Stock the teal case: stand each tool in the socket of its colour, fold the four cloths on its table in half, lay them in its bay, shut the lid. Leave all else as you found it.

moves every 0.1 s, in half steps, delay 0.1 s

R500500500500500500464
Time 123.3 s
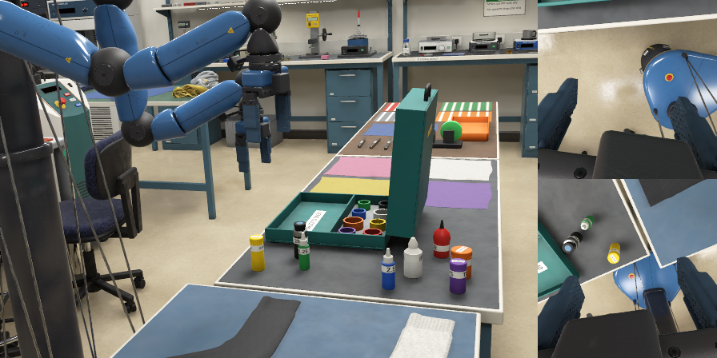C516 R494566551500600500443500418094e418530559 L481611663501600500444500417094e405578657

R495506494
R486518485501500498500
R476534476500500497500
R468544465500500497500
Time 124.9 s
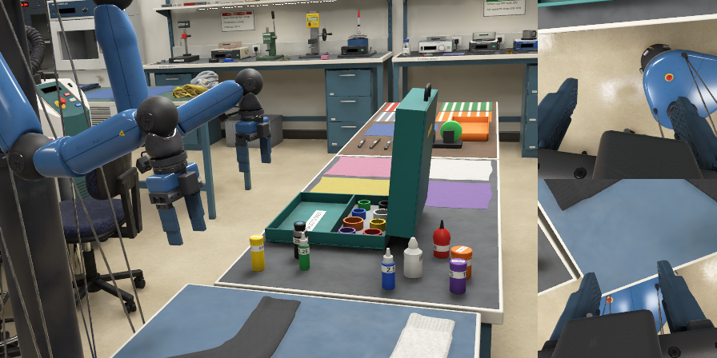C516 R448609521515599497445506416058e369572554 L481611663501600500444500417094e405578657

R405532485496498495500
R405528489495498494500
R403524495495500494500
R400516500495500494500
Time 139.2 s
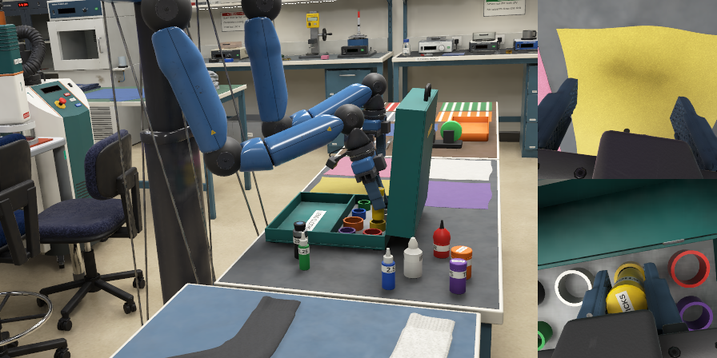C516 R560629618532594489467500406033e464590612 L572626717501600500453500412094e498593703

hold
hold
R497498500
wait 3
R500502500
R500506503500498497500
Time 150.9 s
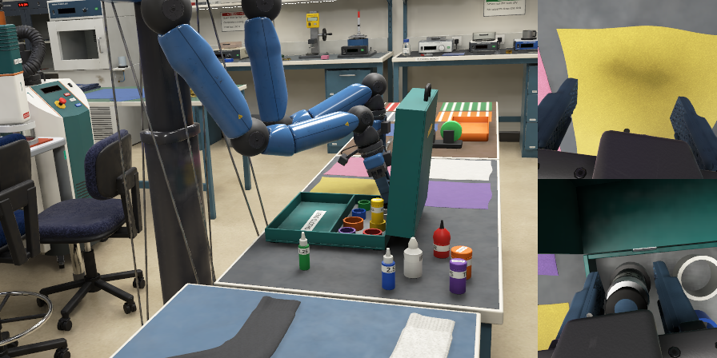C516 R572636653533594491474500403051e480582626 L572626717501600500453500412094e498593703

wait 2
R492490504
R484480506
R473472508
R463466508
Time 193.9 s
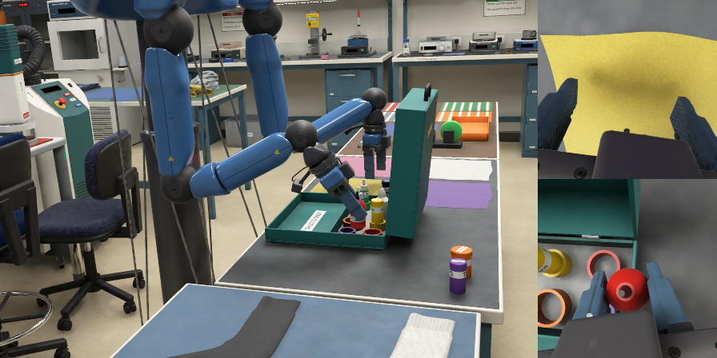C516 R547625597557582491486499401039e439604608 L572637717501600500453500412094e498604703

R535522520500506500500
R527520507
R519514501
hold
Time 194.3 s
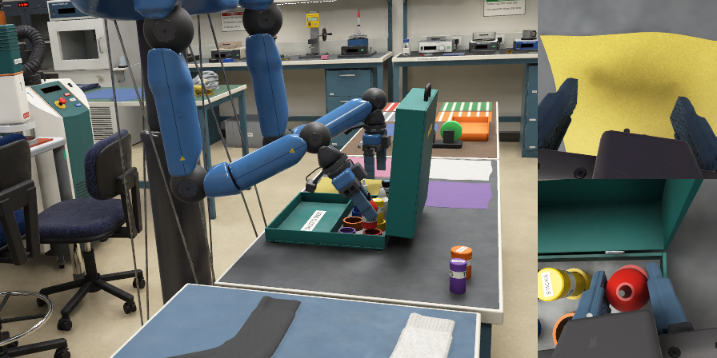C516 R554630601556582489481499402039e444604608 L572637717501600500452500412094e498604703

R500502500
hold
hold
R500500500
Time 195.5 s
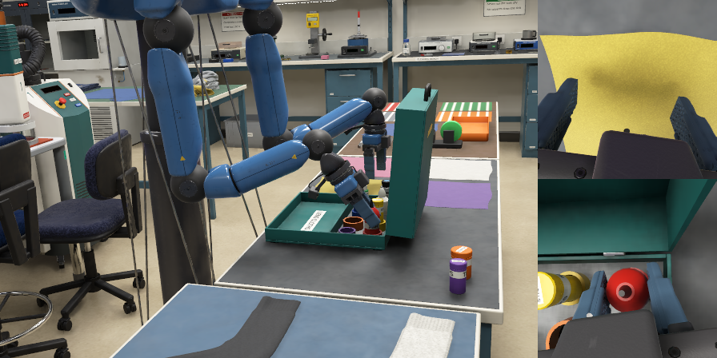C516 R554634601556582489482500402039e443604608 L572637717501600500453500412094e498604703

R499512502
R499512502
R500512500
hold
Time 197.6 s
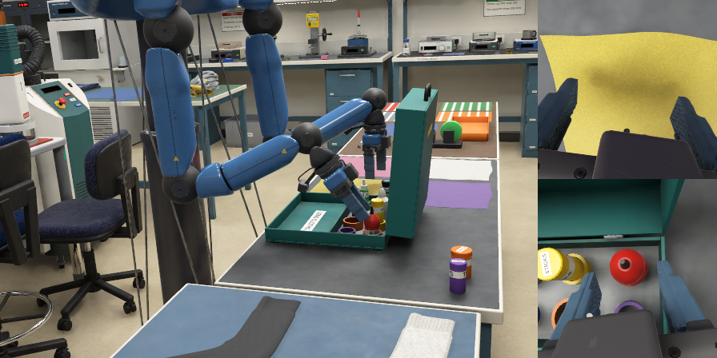C516 R546626602557582489482500402058e437604608 L572637717501600500453500412094e498604703

R473480420502508511500
R485492404502508511500
R494498401504508512500
R517500407504508512500
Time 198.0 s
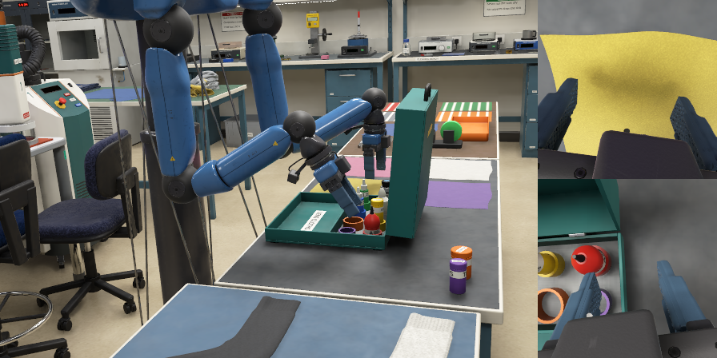C516 R540621585550586488476501403058e442604607 L572637717501600500453500412094e498604703

R543504415502508511500
R566508434501506508500
R582510450500504507500
R589510457501504506500
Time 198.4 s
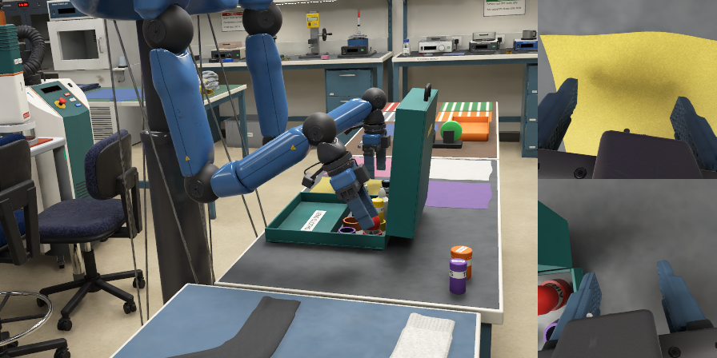C516 R551623568543590488472501404058e460602600 L572637717501600500453500412094e498604703

R591510461501504506500
R591510464501502506500
R592510467499502504500
R590514466500504503500
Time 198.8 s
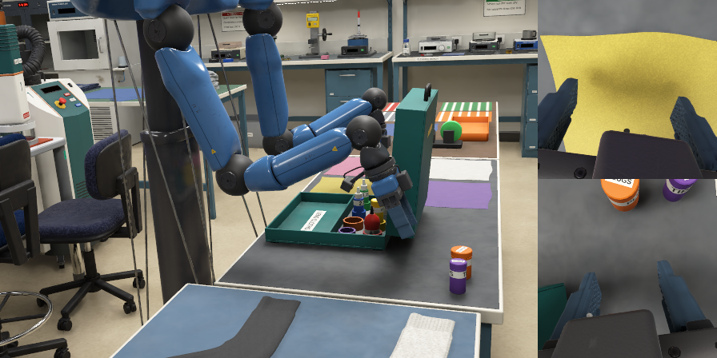C516 R571625559538592488469500405058e480594592 L572637717501600500453500412094e498604703

R585522467500502503500
R570536473500502503500
R551546482
R537548489
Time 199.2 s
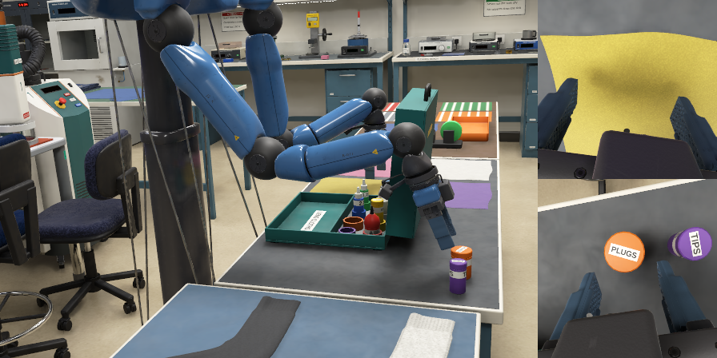C516 R588632552535593488468500405058e494584587 L572637717501600500453500412094e498604703

R526542494
R517532497
R510522500
R504510501
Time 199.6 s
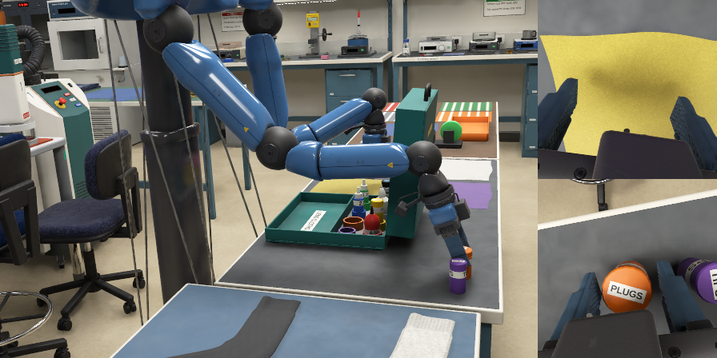C516 R593640550535593488468500405058e498580586 L572637717501600500453500412094e498604703

hold
hold
R498500499500500500494
hold
R500500500
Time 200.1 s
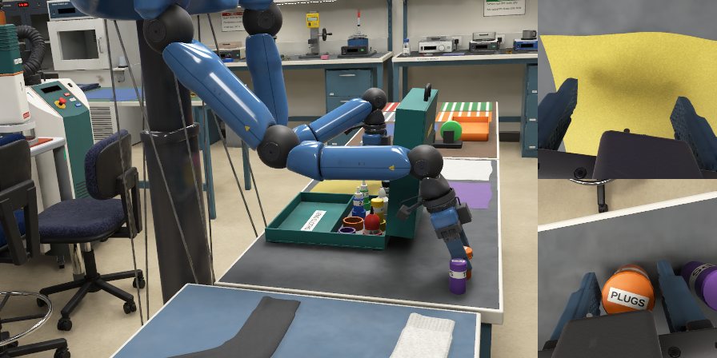C516 R593641550535593488468500405058e498580586 L572637717501600500453500412094e498604703

hold
R500498500500500500494
R500498500
R500498500500500500494
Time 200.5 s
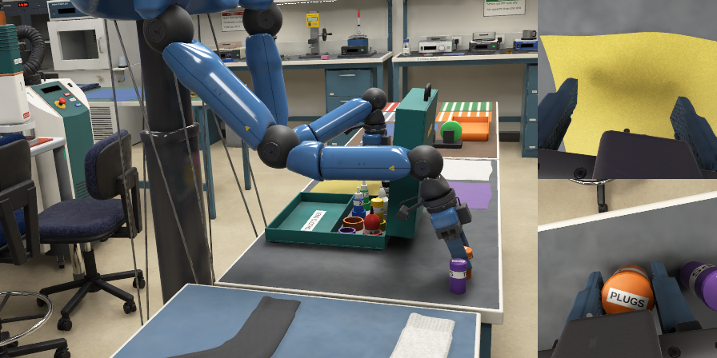C516 R593641550535593488468500405047e498580585 L572637717501600500453500412094e498604703

hold
R500500500500500500494
hold
hold
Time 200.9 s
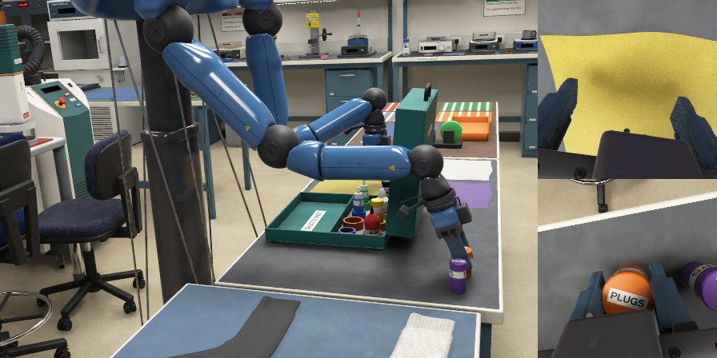C516 R593641550535593488468500405043e498580585 L572637717501600500453500412094e498604703

hold
R496488502
R492476504
R487462505
R480452508
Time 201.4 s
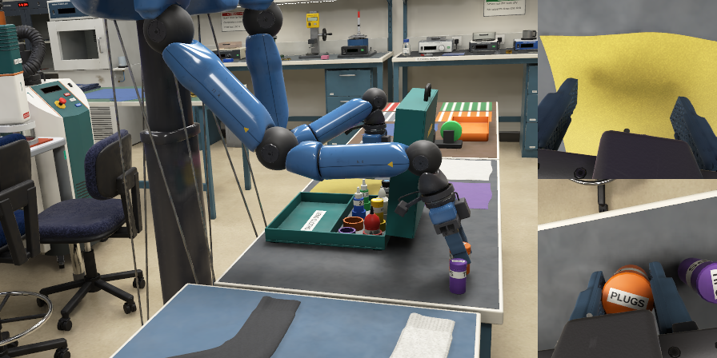C516 R592636551535593488468500405043e496582586 L572637717501600500453500412094e498604703

R458458515
R435468523
R418482530
R410490534
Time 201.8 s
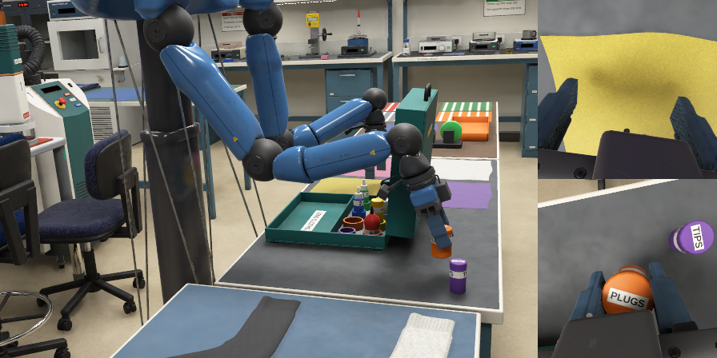C516 R579629556536593488468500405043e485591591 L572637717501600500453500412094e498604703

R406494537
R407494535
R407494535
R406494537
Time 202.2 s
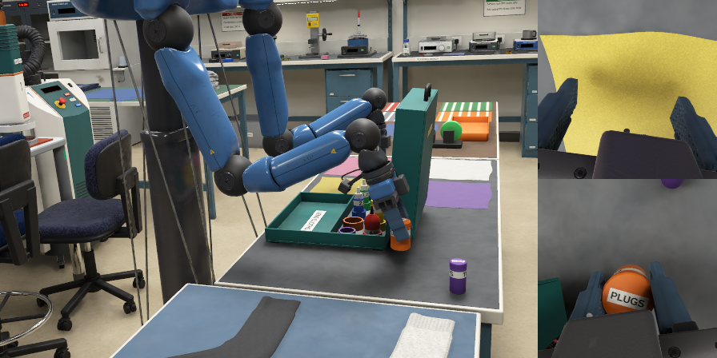C516 R558627564536593488468500405043e467599597 L572637717501600500453500412094e498604703

R408494538
R410494542
R418494555500498500500
R428496567
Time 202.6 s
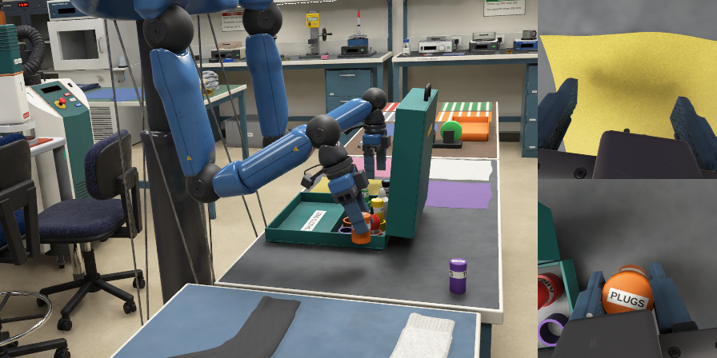C516 R539625574536592488468500405043e449604604 L572637717501600500453500412094e498604703

R451498580502498501500
R476500593502496501500
R502502599500496500500
R518502596500496500500
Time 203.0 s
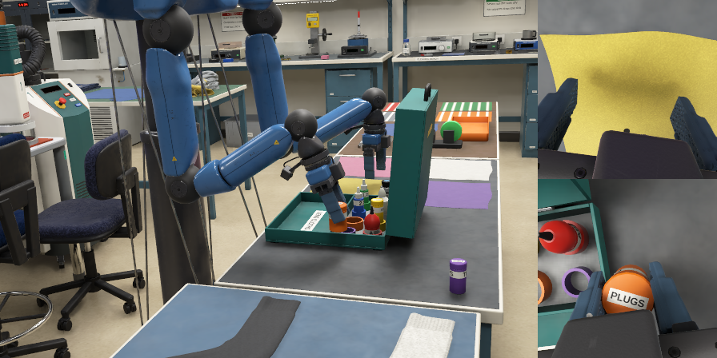C516 R533625593536592488470500405043e440604608 L572637717501600500453500412094e498604703

R528504596502494501500
R531504595502494501500
R531502588
R529504577500496500500
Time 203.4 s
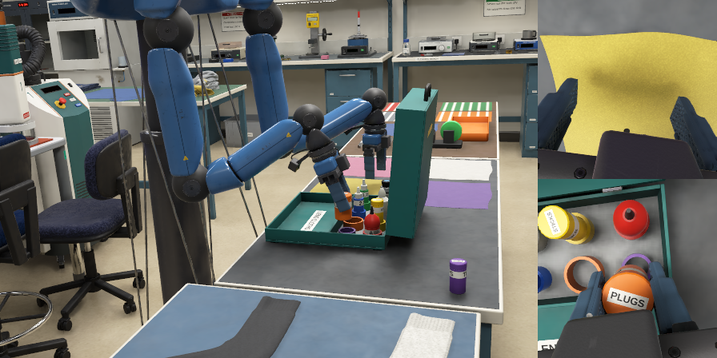C516 R539626613536593489473500404043e446604609 L572637717501600500453500412094e498604703

R526514557
R522522538
R517522524
R512516514
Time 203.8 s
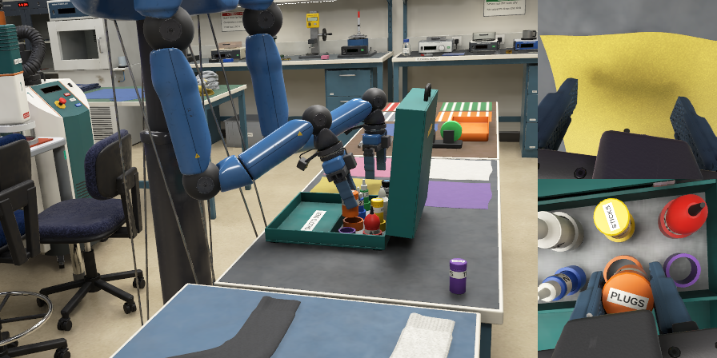C516 R545630623536593490474499403043e451603610 L572637717501600500453500412094e498604703

R505508506
hold
hold
R498500499
hold
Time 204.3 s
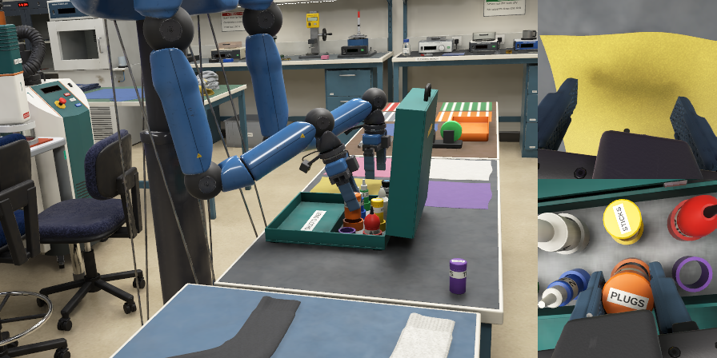C516 R545631624536593490474500403043e451603611 L572637717501600500453500412094e498604703

hold
R500500500
R501502498
R501504498
R500506500
R497510500
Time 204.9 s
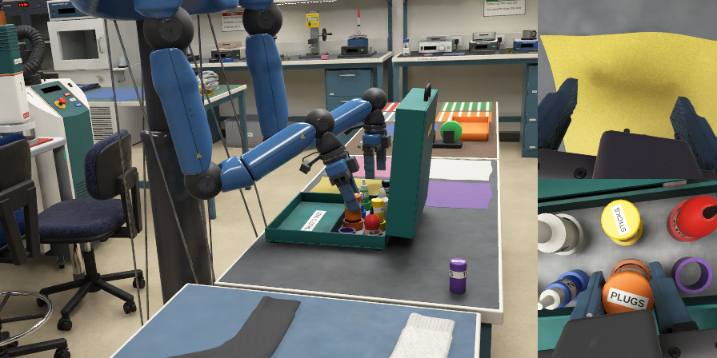C516 R546631623536593490474500403043e451603610 L572637717501600500453500412094e498604703

R498512499
R500512500
R502512501
R500512500
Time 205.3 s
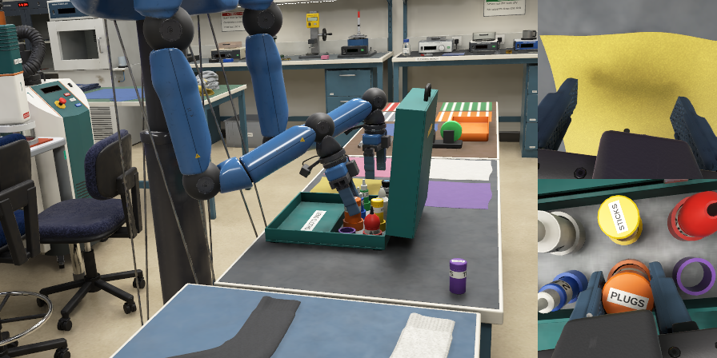C516 R545634623536593490474500403043e450604610 L572637717501600500453500412094e498604703

R500512500
R500512500
R500512500
hold
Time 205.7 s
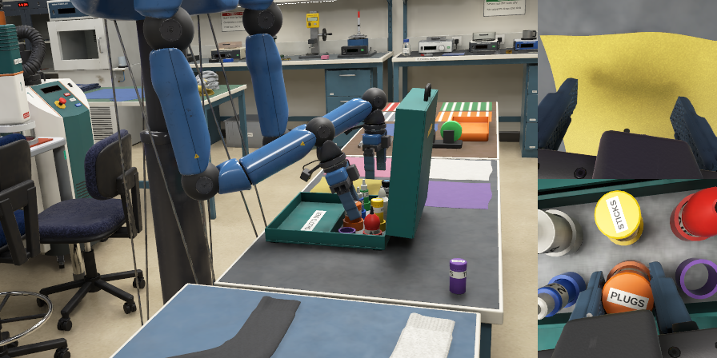C516 R545637623536593490474500403043e449604610 L572637717501600500453500412094e498604703

R499502502
hold
hold
R500500500500500500513
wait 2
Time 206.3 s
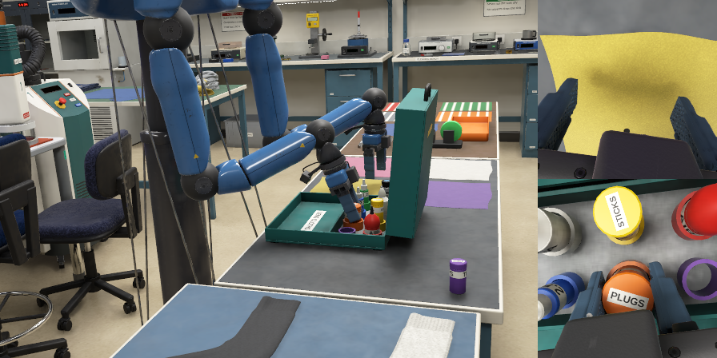C516 R545638624536593490474500403043e449604610 L572637717501600500453500412094e498604703

hold
hold
hold
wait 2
R496488499
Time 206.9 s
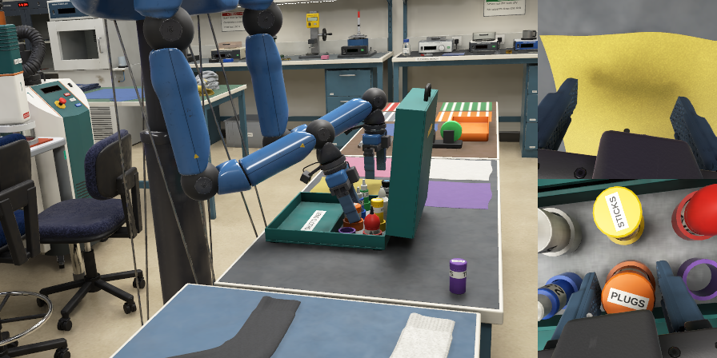C516 R545638624536593490474500403056e449604610 L572637717501600500453500412094e498604703

R493474500
R492460501
R488452499
R483448483
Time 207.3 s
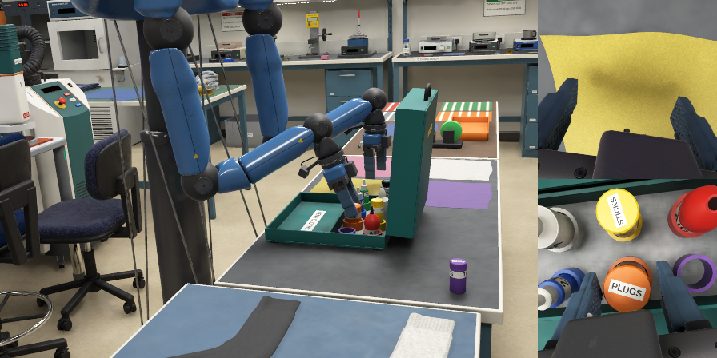C516 R544631624536593490474500403056e450604610 L572637717501600500453500412094e498604703

R480452462500502500500
R479470432
R480490410500504500500
R480498403500506500500
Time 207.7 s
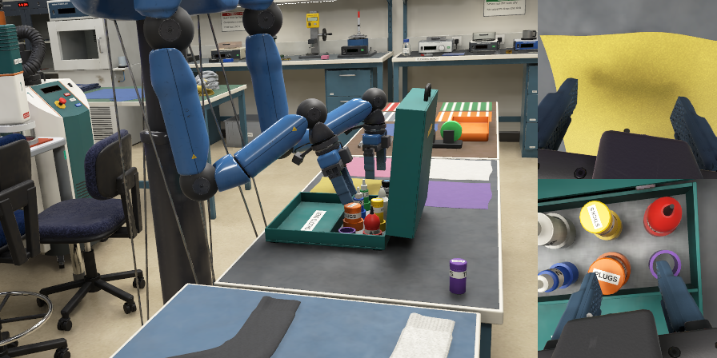C516 R539623613536593490473500404056e446604608 L572637717501600500453500412094e498604703

R481500401500506500500
R490500400500504500500
R500500400500504500500
R515502403500506500500
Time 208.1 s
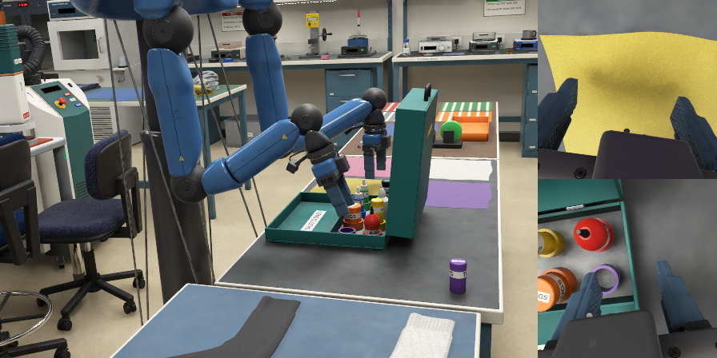C516 R536623591536593490470501405056e445604607 L572637717501600500453500412094e498604703

R531502407497506500500
R546504413497506500500
R559504419
R568504428500504500500
